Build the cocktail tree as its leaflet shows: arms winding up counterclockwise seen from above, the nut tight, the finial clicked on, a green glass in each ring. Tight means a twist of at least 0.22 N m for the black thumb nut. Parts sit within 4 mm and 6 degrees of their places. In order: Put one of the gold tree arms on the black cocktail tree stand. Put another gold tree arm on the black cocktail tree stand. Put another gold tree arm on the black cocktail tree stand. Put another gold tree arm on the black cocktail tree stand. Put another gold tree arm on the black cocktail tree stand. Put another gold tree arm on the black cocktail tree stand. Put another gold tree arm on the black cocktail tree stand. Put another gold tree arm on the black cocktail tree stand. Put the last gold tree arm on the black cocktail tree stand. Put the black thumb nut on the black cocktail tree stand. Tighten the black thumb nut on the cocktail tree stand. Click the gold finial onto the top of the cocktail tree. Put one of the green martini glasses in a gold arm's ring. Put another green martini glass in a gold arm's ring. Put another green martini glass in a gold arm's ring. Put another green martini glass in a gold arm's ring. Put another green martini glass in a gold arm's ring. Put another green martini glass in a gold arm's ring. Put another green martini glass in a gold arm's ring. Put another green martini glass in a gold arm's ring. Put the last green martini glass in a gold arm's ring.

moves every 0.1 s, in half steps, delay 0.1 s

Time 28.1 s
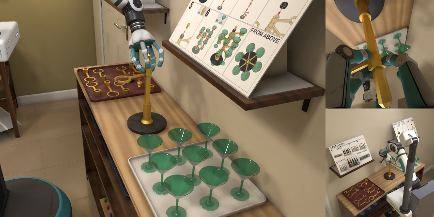C529 R490618539530577444555438444069t500461646i520492648m526536646r473536646l479491649e389510564

R497578499
R497578499i497503498l505504497
R497576499i495505497l509507495
R497564499i493506496r501501501l512508493
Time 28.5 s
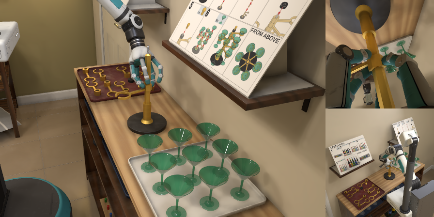C529 R490635539530577443555438444069t500461646i520493648m526536646r473536646l478492649e395519565

R499550498i489504495l515507491
R499534498i486501494r502501501l517504491
R499522498i484498494l517501492
hold
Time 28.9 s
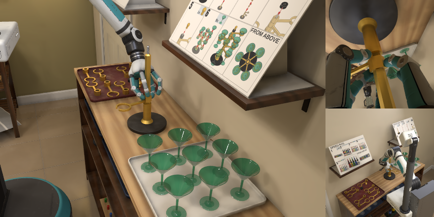C529 R490647539530577443555438444070t500461646i521497647m526536646r474537647l479497647e400526566

hold
hold
hold
Ri508498499r498498498l492498499
